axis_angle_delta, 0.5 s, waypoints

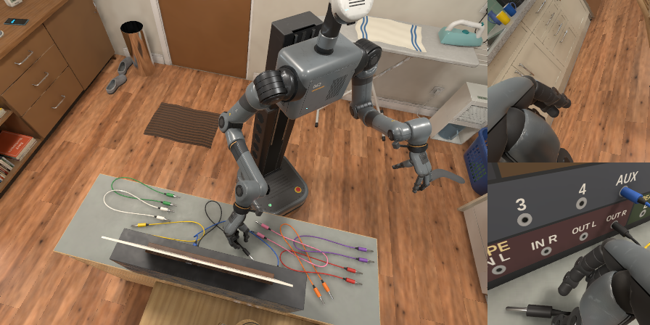R 392 -512 44, 53 11 -84, -2 -99 -14, 12, tips 16 27 124, 25 66 125, 6 44 75, -13 40 67. L 524 187 165, 0 0 -100, -100 0 0, 96, tips 17 13 122, 29 -106 123, 6 -107 125, -18 -107 121. Base. Camera 609 -681 1076, -43 30 -85, 50 86 5

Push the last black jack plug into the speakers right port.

right position: 1.5 0.1 -1.8; rotation: 0.05 0.01 -1.00 0.5; gripper: 0.5; thumb: 0.1 0.5 -0.1; index: 0.0 -0.6 -0.1; middle: 0.0 -0.1 -0.1; ring: 0.0 0.0 -0.2
left position: 0.0 0.0 0.0
base: 0.0 0.0 0.0
